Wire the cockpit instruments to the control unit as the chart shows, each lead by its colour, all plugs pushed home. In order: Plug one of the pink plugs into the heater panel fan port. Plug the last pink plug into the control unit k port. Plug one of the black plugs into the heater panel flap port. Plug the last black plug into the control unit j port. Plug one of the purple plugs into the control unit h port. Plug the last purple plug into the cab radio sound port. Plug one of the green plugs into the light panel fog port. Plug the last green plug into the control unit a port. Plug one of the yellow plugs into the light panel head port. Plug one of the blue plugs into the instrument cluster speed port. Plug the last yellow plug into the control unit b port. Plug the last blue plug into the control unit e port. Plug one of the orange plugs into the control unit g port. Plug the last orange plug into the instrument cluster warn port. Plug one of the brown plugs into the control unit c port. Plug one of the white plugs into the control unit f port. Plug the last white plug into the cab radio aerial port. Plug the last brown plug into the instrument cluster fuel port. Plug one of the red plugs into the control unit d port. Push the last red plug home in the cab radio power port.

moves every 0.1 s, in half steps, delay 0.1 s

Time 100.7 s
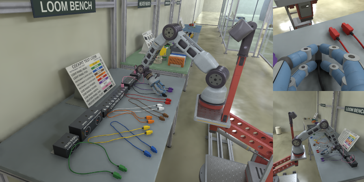C526 R559664583562557447435500424000t518493647i518509647m482510647r482489647e563549587

Rt500503498i500495497m500495498r500504498
Rt500508497i500489495m500490496r500510496
Rt500512495i500483492m500484493r500516493
Rt500514494i500480491m500481491r500519491
R500498500i500480490
R498490502
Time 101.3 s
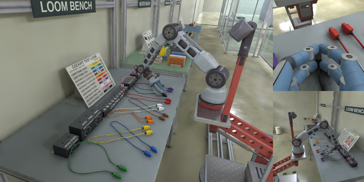C526 R558663583562557447435500424000t518496647i518506647m482508647r482491647e563549586

R498480502
R496470504
R496466504
R496470504
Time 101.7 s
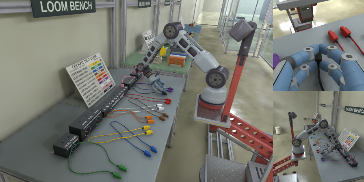C526 R558659583562557447435500424000t518496647i518506647m482508647r482491647e564547586

R498478502
hold
R500496500
hold
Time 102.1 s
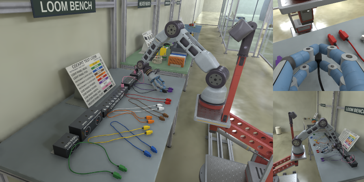C526 R557655584562557447435500424000t518496647i518506647m482508647r482491647e566544585

hold
R494484500504500504500
R484466499505498510500
R466444496511494519500
R448436495514492525500
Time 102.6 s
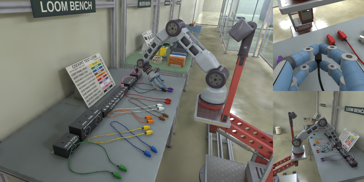C526 R556652583560560448435499424000t518496647i518506647m482508647r482491647e568541583

R436436492518492531500
R428448491518492533500
R427458489518490533500
R425468489518490531500
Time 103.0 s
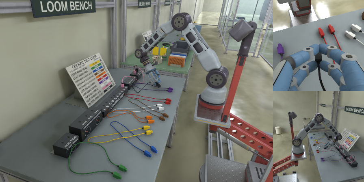C526 R543640582549577460441496420000t518496647i518506647m482508647r482491647e575529573

R425476489520490531500
R425480489520492533500
R427482489518492533500
R426484491518490533500
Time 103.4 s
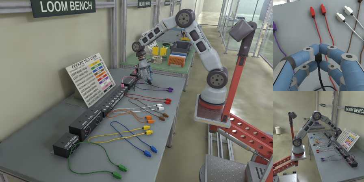C526 R527635581532591474448494415000t518496647i518506647m482508647r482491647e578524564

R426486493520490533500
R424488493520490535500
R422492495518492535500
R422496497518490533500
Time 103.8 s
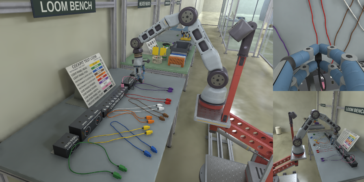C526 R511632580511599489455495411000t518496647i518506647m482508647r482491647e580521558

R418500500520490533500
R416506504520490533500
R415516510518492533500
R419524513516492529500
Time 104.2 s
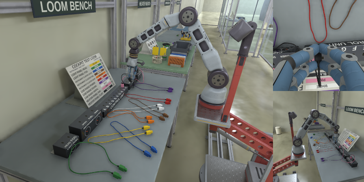C526 R493632580488599502463497407000t518496647i518506647m482508647r482491647e578521555

R433532514513494521500
R449532511507496515500
R467528510
R482518507
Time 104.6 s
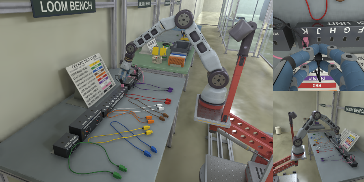C526 R478637583473596510467500406000t518496647i518506647m482508647r482491647e572526555

R492510503
hold
R500502500
hold
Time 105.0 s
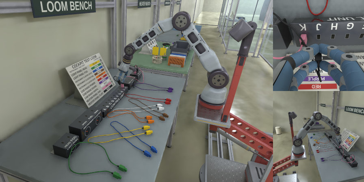C526 R476640584472595510467500406000t518496647i518506647m482508647r482491647e570528556

hold
R506514496502500502500
R513530493
R515536493502500502500
R512532497
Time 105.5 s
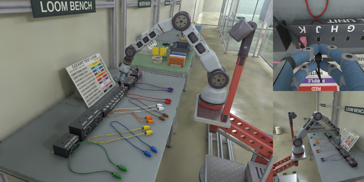C526 R477643583471595510467500406000t518496647i518506647m482508647r482491647e570528556

R506522498
R500512500
R494506502
R490504505
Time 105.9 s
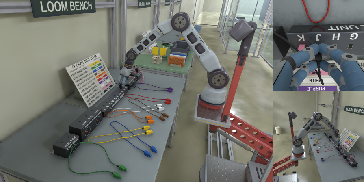C526 R478648582470595511467500406000t518496647i518506647m482508647r482491647e568529556

R486506505
R486506505
R492510501
R500508500
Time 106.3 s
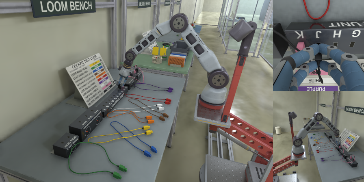C526 R476649583470595511467500406000t518496647i518506647m482508647r482491647e566531557

R510506497
R518502495
R522500493
R522502493
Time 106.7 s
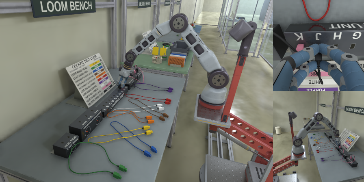C526 R477650583470595511467500406000t518496647i518506647m482508647r482491647e567530556

R514504495
hold
hold
hold
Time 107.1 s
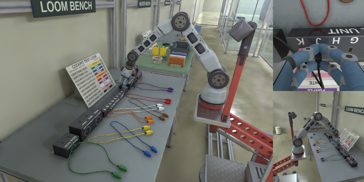C526 R480649582469595511467500406000t518496647i518506647m482508647r482491647e569529556

R504510500
R504514500
R504520500
R504526500
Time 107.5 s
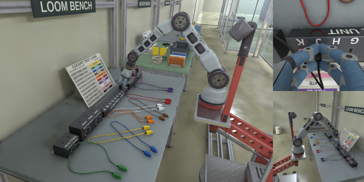C526 R480650582469594511467500406000t518496647i518506647m482508647r482491647e569529556

R504526500
R504522500
hold
hold
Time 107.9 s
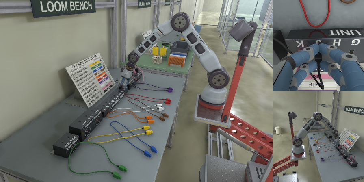C526 R480651582468594511467500406000t518496647i518506647m482508647r482491646e568529556

R502508500
R500496500i500481490
R500494502t500507495i500487493m500487494r500513494
R500492502t500498498i500499497m500498498r500503498
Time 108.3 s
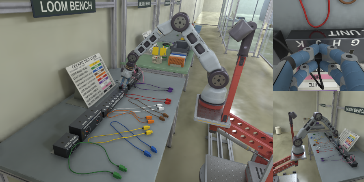C526 R480651582470595511467500406000t518496647i518506647m482508647r482491647e568529556

Rt500491499i500507499m500505499r500496499
Rt500492500i500508500m500505499r500495500
Rm500505500r500494500
Rm500503501r500497501
